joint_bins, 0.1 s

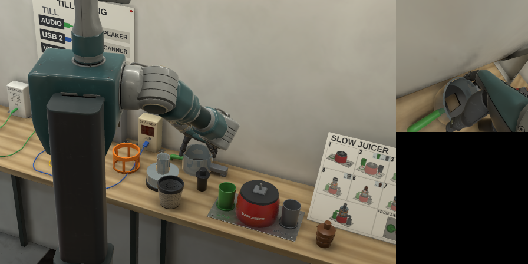R joints 40 33 -61 72 17 -87 113, 567 -270 824, 1 1 -100, 29 -96 -1, 96, tips 16 -13 122, 22 108 123, 4 108 125, -13 104 121, -28 100 104. Torso joints 836. Base. Camera -1188 -296 1989, 85 1 -52, 5 -100 6

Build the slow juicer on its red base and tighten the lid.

128 130 129 132 129 125 127 240 128 128 128 128 128 128 128 128 128 128 128 128 128 128 128 128 128 128 128
